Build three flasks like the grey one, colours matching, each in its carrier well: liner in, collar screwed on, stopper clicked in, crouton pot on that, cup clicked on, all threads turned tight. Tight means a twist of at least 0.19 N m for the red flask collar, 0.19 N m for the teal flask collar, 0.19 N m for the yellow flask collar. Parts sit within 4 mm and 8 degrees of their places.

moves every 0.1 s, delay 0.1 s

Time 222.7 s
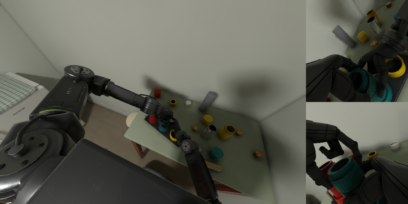C552 R519647326416534543545500589051t513506604i520569605m505570605r491536547l482535543e557628213 L518636326499600500408499461052t512492605i520427605m505427605r492466552l483467547e429565328 E523552

L500500500500541499500
L500499500500537499500r500500498l500500498e540443510
L500499502501532500500e532462507
Re501500502 L501499503501529500500
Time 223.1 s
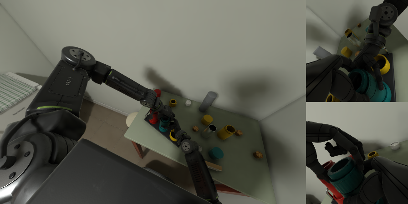C552 R519647326416534543545500589051t513506604i520568605m505570605r491536547l482535543e557628213 L518636325499600499400499505052t510492605i520428605m505427605r492466550l482467545e434550331 E523552

L501499503501527499500t504478497r500499498l500499499
L500499500500527499500
L499499499499529499500
L500500499499539500500t498478497r500499499l500499499
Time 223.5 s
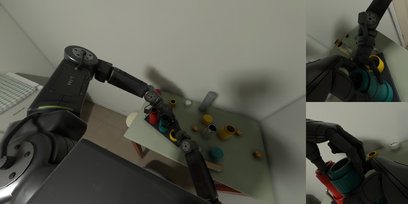C552 R519647326416534543545500589051t514506604i520569605m505570605r491536547l482535543e557628213 L518636326499600500405499533052t515493605i520428605m505428605r492466548l482466544e436550331 E523552

L501500499500551500500e516531501
L502500499500561500500
L502500499499566499500e544519504
L502499499499561499500e547509504
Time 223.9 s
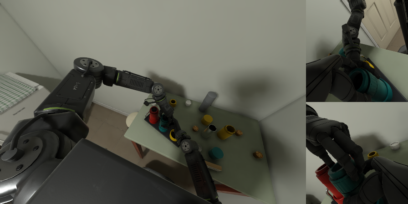C552 R519647326416534543545500589051t514506604i520569605m505570605r491536547l482535543e557628213 L518636327499600501433499574052t514493605i520428605m505428605r492465547l482465543e439559331 E523552

L501499499499551500500t498482498i499509500m500510499r499499500
L501499499500535500500t499493500i500504500m500504500r500499500
L501499499500521501500t500501500i500499500m500499500r500501500
L500500499i500499500r500501500
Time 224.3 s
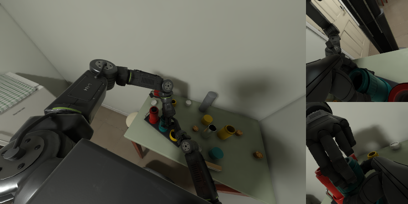C552 R519647326416534543545500589051t514506604i520569605m505570605r491536547l482535543e556628213 L519636326500600500478500598054t514493605i520427605m505427606r492464547l482465543e451562332 E523552

Lt500502500i500498500m500498500
Lt499502500i500498500m500498500
L500499499500499500500t499505500i500496500m500495500r500500501l500500501
L500499499500490500500t499505500i500496500r500500503l500500502e493498500
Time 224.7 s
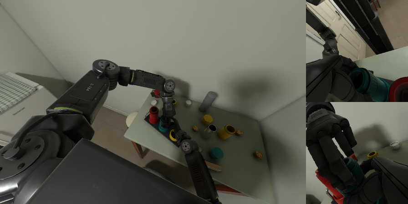C552 R519647326416534542545500589051t513506604i520569605m505570605r491536547l482535543e557628213 L519636326500600500484500599058t514495605i520425605m505425606r492465547l482465543e454562332 E523552

L500499499500478500500r500501503l500501502
L499500499501461500500t499502500r500501506l501502505e471493500
L499500499501447500500l500501503
L498499499501438500500l500500503
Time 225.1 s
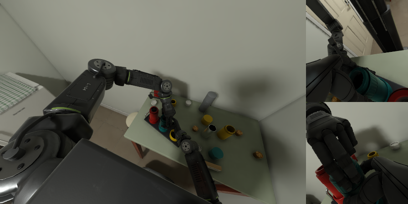C552 R519647326416534542545500589051t513506604i520569605m505570605r491536547l482535543e557628213 L519636326499600500461500592067t513500605i520421605m505421605r492466552l482467547e450561332 E523552

L498498499500435499500r500500502l500500501e461479496
L499498498499445498500l500500501
L500498497499460498500l500500501
L501498497499473499500
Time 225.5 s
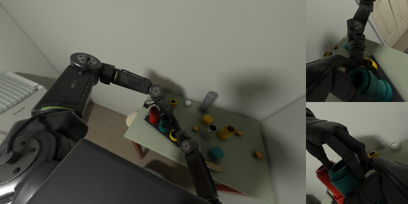C552 R519647326416534542545500589051t513506604i520569605m505570605r491536547l482535543e557628213 L518636327499600501414499551067t513501605i520421605m505421605r492466555l482467549e438556331 E523552

L501499498500480499500l501500501
L501499498500483500500
L500499499500484500500
L500499498500484500500e521469502
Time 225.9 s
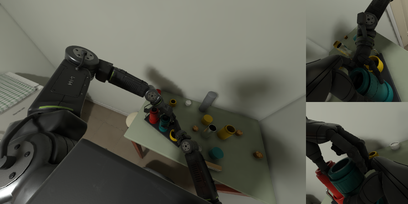C552 R519647326416534542545500589051t513506604i520569605m505570605r491536547l482535543e557628213 L519636326500600500405500531067t513501605i520421605m505421605r492466555l482467550e437550331 E523552

Re501499501 L500500500501483500500e527464501
L501500496500483500500e517478501
L501499495499480500500
L500498495499475500500
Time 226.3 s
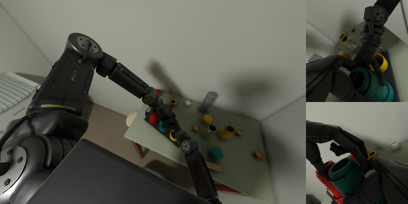C552 R519647326416534542545500589051t513506604i520569605m505570605r491536547l482535543e557628213 L519637327500600501401500516067t513501605i520421605m505421605r492466555l482467550e443541332 E523552

L498499499500470500500
L498498503502467499500
L499499503502458500500
L501498501502448500500i500502500m500501500e489548491
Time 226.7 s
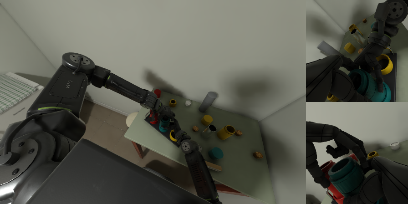C552 R519647326416535542545500589051t513506604i520569605m505570605r491536547l482535543e557628213 L519637325499600499401499489067t513501605i520421605m505421605r492466555l482467550e432555330 E523552

L502498500501445499500i500501500
L502497500502449498500t500493501i500504501m500504500r500500499
L501498500502463498500t500498500i500501500m500502500r500500501
Lt500496500i500503500m500503500r500499500
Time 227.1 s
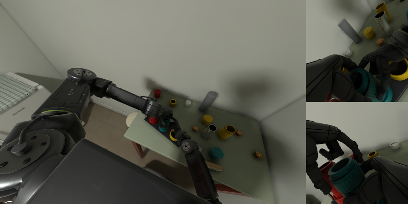C552 R519647326416534542545500589051t513506604i520569605m505570605r491536547l482535543e557628213 L519636326499600499423499437062t513498605i520423606m505423605r492466555l482467550e430567328 E523552

Lt500504499i500499500m500499500r500500501
Lt499500500i500501500m500501500
Lt500501500i500499500m500499500
hold
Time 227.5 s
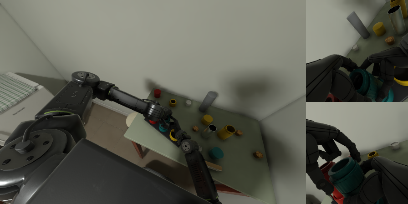C552 R519647326416534542545500589051t513506604i520569605m505570605r491536547l482535543e557628213 L519636326500600500432500427062t513498605i520424606m505424605r492466556l482467550e432571327 E523552

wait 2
L499499498t500498500i500503500m500504500
L499499498500501500500m500505500
L498499498i500504500m500505500
Lt500498500i500504500m500502500
Li500504500m500500499
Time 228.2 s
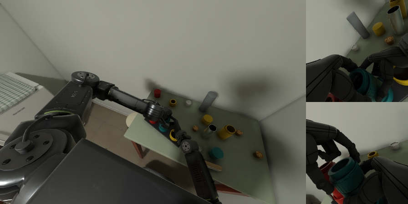C552 R519647326416534542545500589051t513506604i520569605m505570605r491536547l482535543e557628213 L518636326500600500431500428058t513497605i520426606m505427606r492466556l482467550e431571327 E523552

L500500499500502500500t500498500i500499500
L500500499500511500500t500498500e496491501
L500500499500523500500
L500500499500540501500t500498500
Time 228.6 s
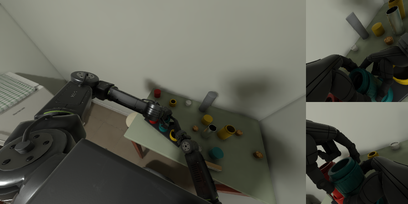C552 R519647326416534543545500589051t513506604i520569605m505570605r491536547l482535543e557628213 L518636326500600500429500429057t513495605i520426606m505426605r492466556l482467550e431570327 E523552

L499500499499552501500i500499500m500500501e494462505
L500499500499553500500t499497500
L500498500499547499500t499501500
L501497500499541498500t500493499i499505500m500506499r500500498l500500499
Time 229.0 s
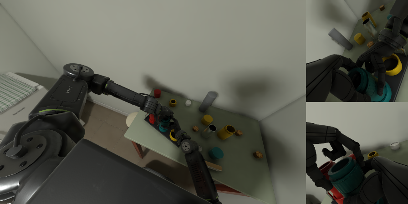C552 R519647326416534543545500589051t513506604i520569605m505570605r491536547l482535543e557628213 L518637326498600500405498468057t513493605i520424606m505424605r492466556l482467550e429562328 E523552

L500497501500536499500t501484498i499509500m500510498l500500498e539444510
Ri498484497m500486498e500501501 L501497503501532499500t501478497i499512500m500513498r500500497e531461507
L502497504502529499500i500510500l500500498
L502498502501527499500t500478496i499512499m501515498r500500498l500500498
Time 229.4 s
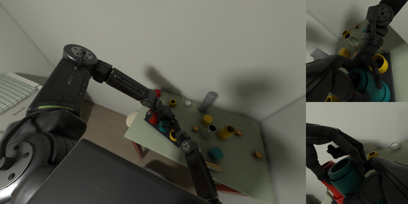C552 R519647326416534543545500589051t513506604i520569605m506570605r491536547l482535543e557628213 L518637325499600499400499509053t513491605i520427606m504426605r492466554l482467548e437547331 E523552

L501498500500527499500r500500498
L500498498499529499500t498478496r500500498l501499498
L500498498499539499500m501513498r500500498
L501498498499551500500
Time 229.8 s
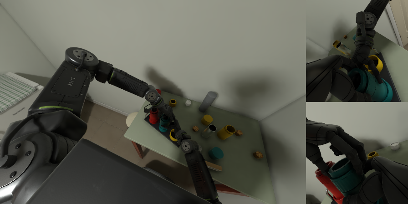C552 R519647326416534543545500589051t515507604i520570605m506571605r491536547l482535543e557628213 L518637327499600500407499536052t515492604i520428605m505427605r492467551l482466546e436552331 E523552

L501498498499561500500t497477497r500500498l500500498e531526503
Rt500531494i499482497 L502498498499566500500
L502498498499561499500e548509504
L502498498499552499500t498481498i499509500m500511499r500499499
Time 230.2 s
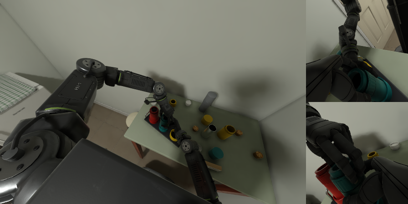C552 R519647326416534543546500589051t515507604i520570605m506571605r491536547l482535543e557628213 L518637327499600501440499580052t514492605i520428605m505427605r492467549l482466544e442561331 E523552

L501498498499536500500t499493500i500503500m500504500r500499500
L500498498t501500500i500499500m500499500r500500501l500500501
Lt500501500i500499500
Lt499501500i499498500m500498500
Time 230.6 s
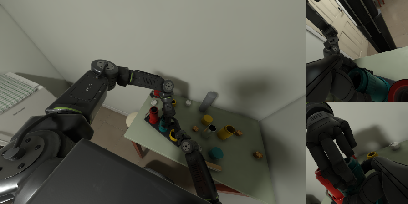C552 R519647326416534543546500589051t514507604i520570605m506571605r491536547l482535543e556628213 L519637327500600500481500598054t515493605i521427605m505426606r492466549l482466544e453562332 E523552

Lt499502500i499498500m500498500
Lt499506500i499495500m500495500
L500499499500491500500t499508500i500493500m500495500r500500503l500501502
L500500499500479500500t499505500i500496500m500498500l500501503e484497500
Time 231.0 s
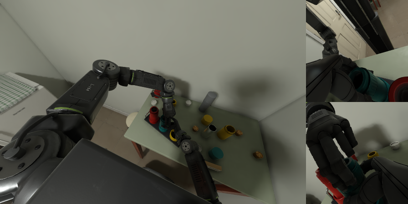C552 R519647326416534542545500589051t513507604i520569605m506571605r491536547l482535543e557628213 L519637327500600500483500599060t514496605i520423605m505423606r492466550l482466544e454562332 E523552

L499500499500461500500i500501500
L498500499500447500500t499500500r500500502l500500503e459489498
L498499499500437500500l500500501
L498499498500434500500r500500502l500500501
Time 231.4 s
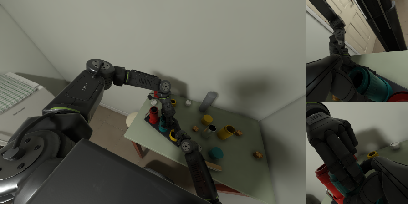C552 R519647326416534542545500589051t513506604i520569605m506571605r491536547l482535543e557628213 L519637327499600500454499589068t513501605i520421605m505421606r492467553l482467548e447561332 E523552

L499498498499445499500r499500502l500500502e473477497
L500497497499460498500
L501497498500473498500
L501499498500480499500
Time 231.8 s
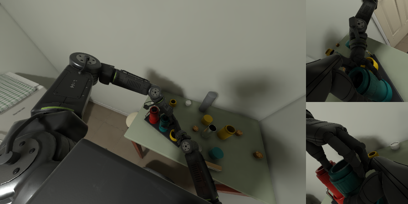C552 R519647326416535542545500589051t513507604i520569605m506571605r491536547l482535543e557628213 L518637327499600500412499547068t513501605i520421605m505421606r492467555l482467550e437554331 E523552

L501499498500482500500
L500499498500483500500
L500499498500484500500
L500499500501483500500e526466501
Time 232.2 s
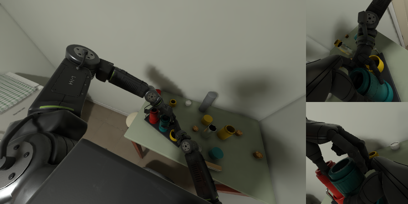C552 R519647326416534542545500589051t513506604i520569605m506571605r491536547l482535543e557628213 L519637326500600500404500528068t513501605i520421605m505421606r491467555l482467550e438548331 E523552

L501500496499483500500
L501499495499479500500
L500499495499475500500
L499498500501471500500
